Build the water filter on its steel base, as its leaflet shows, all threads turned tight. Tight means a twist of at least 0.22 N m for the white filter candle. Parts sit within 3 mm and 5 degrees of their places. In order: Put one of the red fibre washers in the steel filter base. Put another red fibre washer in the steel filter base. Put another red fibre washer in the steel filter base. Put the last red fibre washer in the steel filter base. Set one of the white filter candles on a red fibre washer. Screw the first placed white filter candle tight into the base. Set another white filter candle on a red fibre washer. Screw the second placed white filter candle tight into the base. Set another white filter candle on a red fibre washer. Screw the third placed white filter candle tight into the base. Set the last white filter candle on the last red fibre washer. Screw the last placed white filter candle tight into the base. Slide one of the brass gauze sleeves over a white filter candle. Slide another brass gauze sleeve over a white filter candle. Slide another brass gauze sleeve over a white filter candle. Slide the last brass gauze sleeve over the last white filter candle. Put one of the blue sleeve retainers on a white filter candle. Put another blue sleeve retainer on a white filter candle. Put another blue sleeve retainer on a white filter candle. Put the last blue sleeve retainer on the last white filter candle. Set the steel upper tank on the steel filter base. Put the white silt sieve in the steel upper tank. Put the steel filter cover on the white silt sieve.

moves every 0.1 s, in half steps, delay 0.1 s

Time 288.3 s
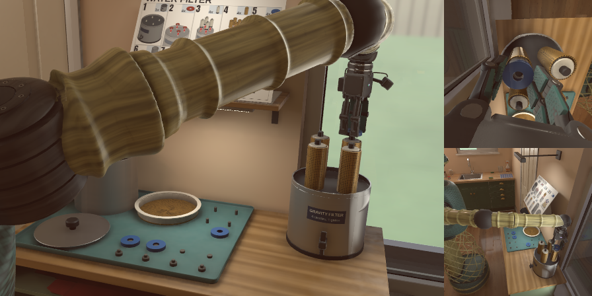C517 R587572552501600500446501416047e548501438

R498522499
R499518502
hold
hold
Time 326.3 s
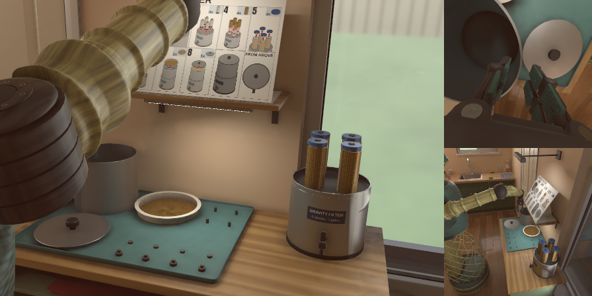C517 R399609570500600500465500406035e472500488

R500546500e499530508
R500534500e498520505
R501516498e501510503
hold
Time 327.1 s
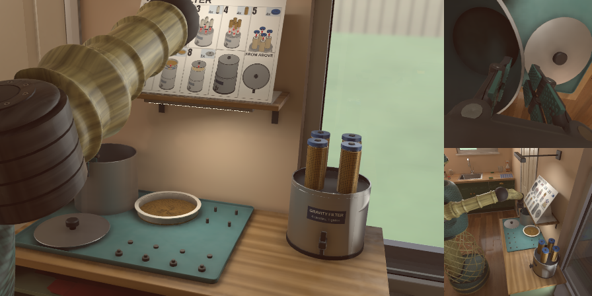C517 R399615570500600500465500406016e472505490

hold
R500500500500500500484
hold
hold
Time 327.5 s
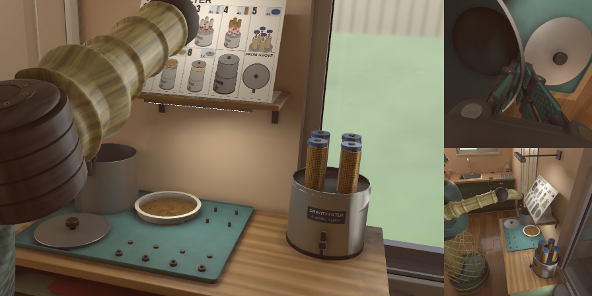C517 R399615570500600500465500406007e472505490

hold
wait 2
R500484500
R500466496
R496446474
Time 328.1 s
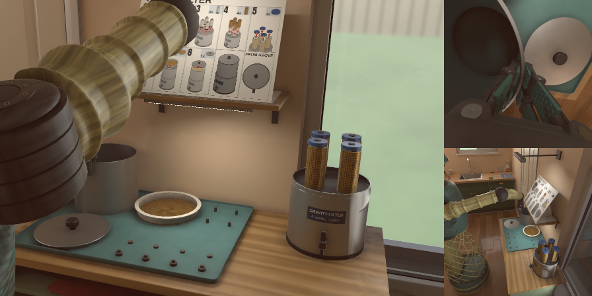C517 R399613570500600499465500406007e473503489

R494434449
R494428427e533422467
R493436409e534424463
R498444403503502499500e533424460
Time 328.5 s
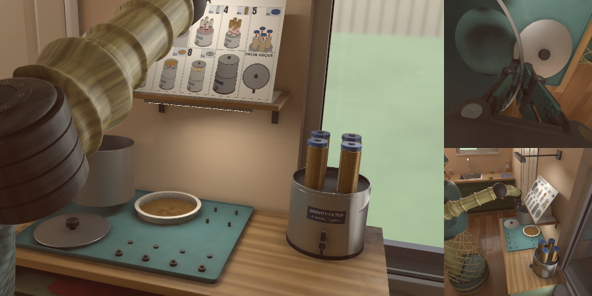C517 R398599555500600499464499407007e479489483

R504450403e535426457
R522450407503502499500e542430451
R542450412501504498500e553436445
R560450422
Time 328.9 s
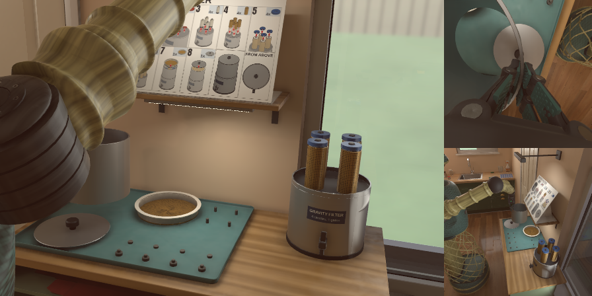C517 R402590537500600499462499407007e489474472

R572454429503504499500
R578456434503504499500e572454429
R581456438501504498500e574462428
R585456444503504499500e573466426
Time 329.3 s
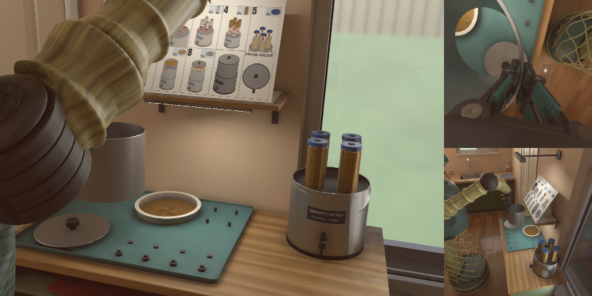C517 R417581521499600499460499409007e505465457

R587456447503504499500e574468419
R589458448e568474417
R590460451502504496500e570480413
R594460453e571486411
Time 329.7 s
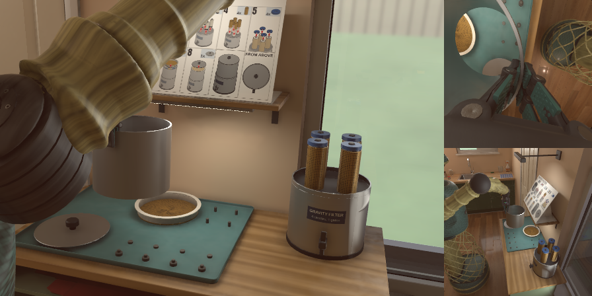C517 R437573510499600499457498410007e522460439

R593462454e568490408
R594462457e567496405
R594462457e564502402
R596462458e561506400
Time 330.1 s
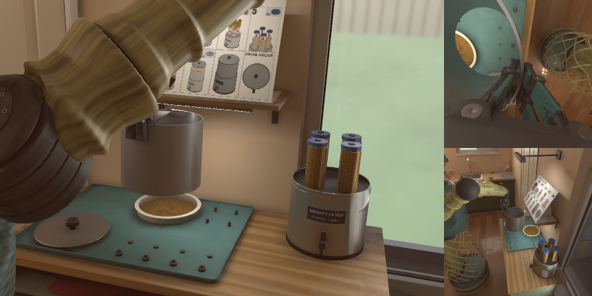C517 R457565500499600499456498410007e537461419

R597462460e559512399
R596462462e556516400
R596464462503498497500e552522400
R597462465503496497500
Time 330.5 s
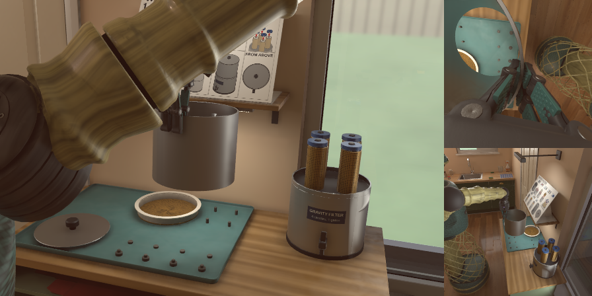C517 R478557491499600499456498410007e550465397

R599462466503496497500
R599462470503494497500e539536410
R600462473503494497500e535542417
R600462477503494497500e529540425
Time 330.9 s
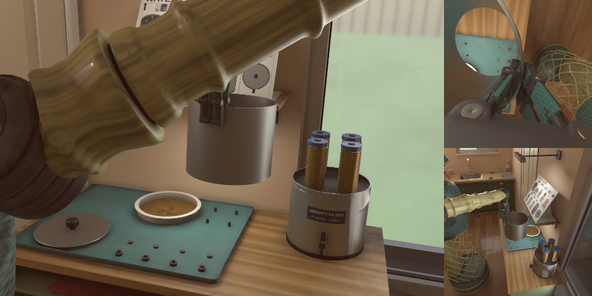C517 R503549483499600499460499408007e559473378

R600462482503494497500e523538434
R602462487502494496500e518534445
R602462493502494496500
R601460504503492497500
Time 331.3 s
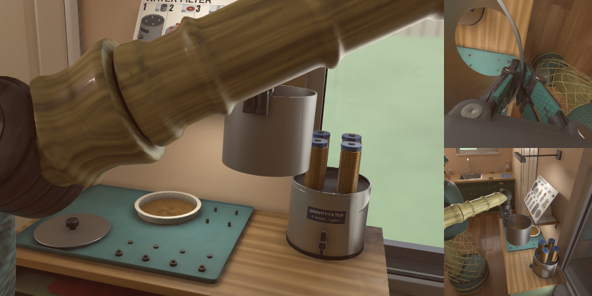C517 R523542480499600498464498407007e563481366

R601462515503492497500
R598464531503494497500
R591468550503494497500e499496526
R578472570504494495500e493486550
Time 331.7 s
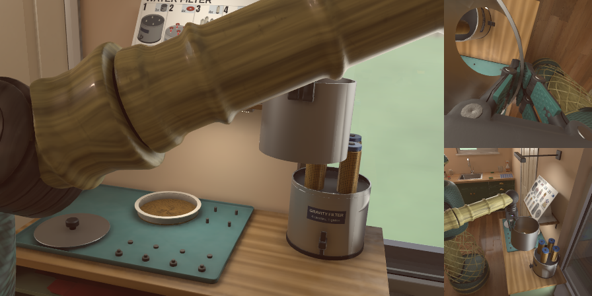C517 R545535484498600498470498405007e563482368

R565478584504496495500e486478566
R555480593504496495500e482478578
R551482596
R549486595506498496500
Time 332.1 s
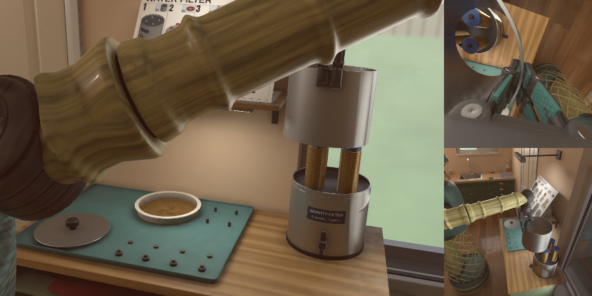C517 R559531503499600498474497404007e560477386

R546492589506498496500
R533498568
R520502542
R509498519e501508513
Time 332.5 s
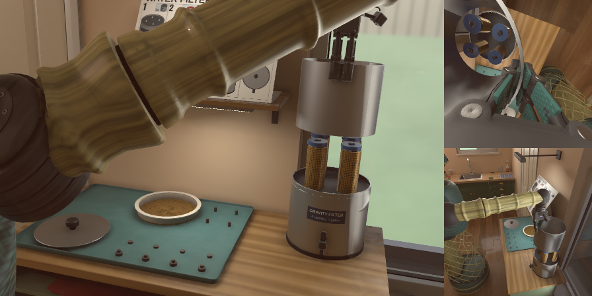C517 R568532520499600498475498403007e555475401

Re504508500
hold
hold
R496494500505500498500
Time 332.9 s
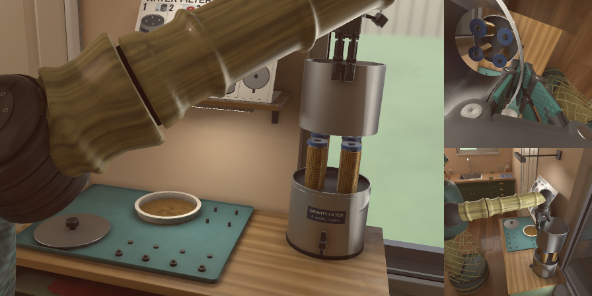C517 R569532521500600499475499403007e556477402

hold
R496500498507500499500
R496512498510500498500
R495524498510498498500
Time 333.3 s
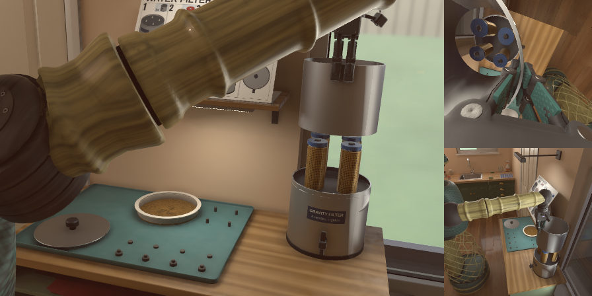C517 R568534521501600502475502403007e557477399

R495532498508498497500
R496538498
R497544501500500500500
R498548504
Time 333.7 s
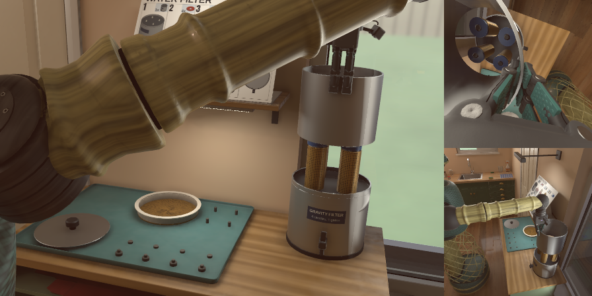C517 R568543520501600503476503403007e558480399

R498552505500502500500e507520514
R498554504498502499500e506522516
R499554502498500499500e506522516
R499546502500498500500
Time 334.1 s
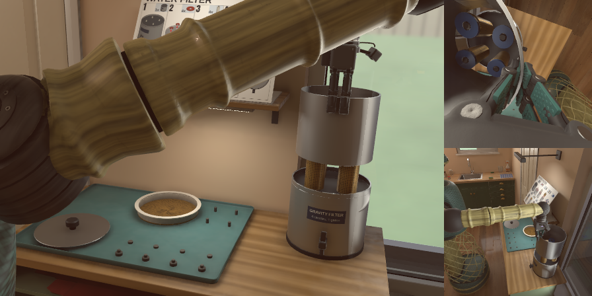C517 R568556522501600499475499403007e559484403

R499532502
R497516501503500499500
hold
hold
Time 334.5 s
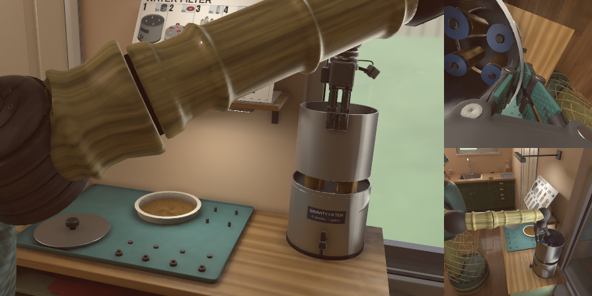C517 R568562522500600498475498403007e559486404

hold
R498494499
hold
hold
R496494500
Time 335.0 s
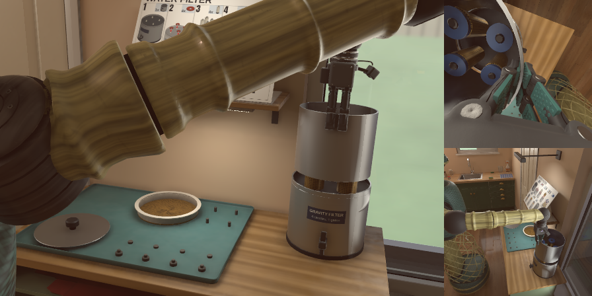C517 R568562522500600498475498403007e559486404

hold
hold
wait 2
R498498499
R498502499503502499500
